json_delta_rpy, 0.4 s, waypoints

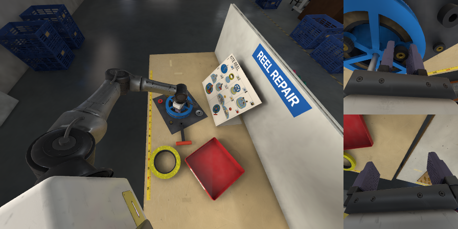R 400 -340 361, 0 0 -100, 0 -100 0, 94. L 503 360 67, 0 0 -100, -93 -36 0, 26. Head 52 60. Camera 200 52 742, 30 39 -87, 79 -61 0

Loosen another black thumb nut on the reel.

{"right": {"position": {"x": 0.4, "y": 0.4, "z": 0.1}}, "left": {"position": {"x": 0.7, "y": 0.7, "z": 0.0}, "rotation": {"roll": 0.3, "pitch": 0.3, "yaw": 1.1}, "grip": 0.44}, "head": {"pan": -0.2, "tilt": 0.0}}
